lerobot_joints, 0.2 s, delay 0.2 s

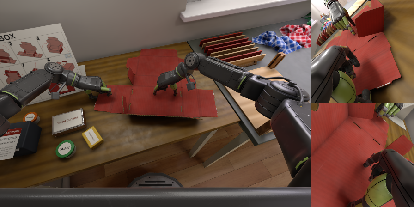R joints 63 23 -81 65 100 -55 -59, 527 -47 816, 1 0 -100, 5 100 0, 57, tips 14 -2 124, 14 96 125, 6 44 73, -9 40 64, -21 40 58. L joints 55 44 -71 54 129 -69 -99, 510 251 812, 1 -26 -96, -5 96 -26, 32, tips 15 -14 108, 16 -78 108, 6 -44 75, -10 -41 66, -21 -39 60. Torso joints 452. Base. Head 0 57. Camera 91 2 1407, 54 0 -84, 0 -100 0
{"right_j1.pos": 63.4, "right_j2.pos": 23.5, "right_j3.pos": -80.8, "right_j4.pos": 64.5, "right_j5.pos": 100.3, "right_j6.pos": -54.8, "right_j7.pos": -59.3, "right_grip.pos": 59, "right_thumb_x.pos": 13.9, "right_thumb_y.pos": -1.9, "right_thumb_z.pos": 124.5, "right_index_x.pos": 14.0, "right_index_y.pos": 96.2, "right_index_z.pos": 124.9, "right_middle_x.pos": 6.5, "right_middle_y.pos": 43.7, "right_middle_z.pos": 72.6, "right_ring_x.pos": -9.5, "right_ring_y.pos": 40.0, "right_ring_z.pos": 64.3, "right_little_x.pos": -21.3, "right_little_y.pos": 39.6, "right_little_z.pos": 58.0, "left_j1.pos": 54.9, "left_j2.pos": 43.8, "left_j3.pos": -71.0, "left_j4.pos": 54.1, "left_j5.pos": 129.2, "left_j6.pos": -69.0, "left_j7.pos": -98.9, "left_grip.pos": 34, "left_thumb_x.pos": 15.4, "left_thumb_y.pos": -13.5, "left_thumb_z.pos": 108.1, "left_index_x.pos": 16.0, "left_index_y.pos": -78.1, "left_index_z.pos": 107.6, "left_middle_x.pos": 6.2, "left_middle_y.pos": -43.5, "left_middle_z.pos": 74.5, "left_ring_x.pos": -9.8, "left_ring_y.pos": -40.5, "left_ring_z.pos": 66.2, "left_little_x.pos": -21.4, "left_little_y.pos": -39.5, "left_little_z.pos": 59.7, "t1.pos": 452.0, "forward.pos": 0.0, "left.pos": 0.0, "turn_left.pos": 0.0, "pan.pos": -0.1, "tilt.pos": 57.2}

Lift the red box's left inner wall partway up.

{"right_j1.pos": 63.0, "right_j2.pos": 22.7, "right_j3.pos": -81.8, "right_j4.pos": 63.3, "right_j5.pos": 99.4, "right_j6.pos": -54.9, "right_j7.pos": -59.2, "right_grip.pos": 57, "right_thumb_x.pos": 15.2, "right_thumb_y.pos": -0.1, "right_thumb_z.pos": 124.4, "right_index_x.pos": 15.3, "right_index_y.pos": 94.9, "right_index_z.pos": 125.5, "right_middle_x.pos": 6.5, "right_middle_y.pos": 43.7, "right_middle_z.pos": 72.7, "right_ring_x.pos": -9.5, "right_ring_y.pos": 39.9, "right_ring_z.pos": 64.3, "right_little_x.pos": -21.1, "right_little_y.pos": 39.7, "right_little_z.pos": 58.1, "left_j1.pos": 57.1, "left_j2.pos": 46.1, "left_j3.pos": -71.8, "left_j4.pos": 60.8, "left_j5.pos": 131.7, "left_j6.pos": -67.8, "left_j7.pos": -94.8, "left_grip.pos": 29, "left_thumb_x.pos": 16.0, "left_thumb_y.pos": -17.8, "left_thumb_z.pos": 106.2, "left_index_x.pos": 16.0, "left_index_y.pos": -77.6, "left_index_z.pos": 107.9, "left_middle_x.pos": 6.2, "left_middle_y.pos": -43.5, "left_middle_z.pos": 74.6, "left_ring_x.pos": -9.9, "left_ring_y.pos": -40.9, "left_ring_z.pos": 66.3, "left_little_x.pos": -21.0, "left_little_y.pos": -39.7, "left_little_z.pos": 59.8, "t1.pos": 451.0, "forward.pos": 0.0, "left.pos": 0.0, "turn_left.pos": 0.0, "pan.pos": -0.1, "tilt.pos": 57.2}
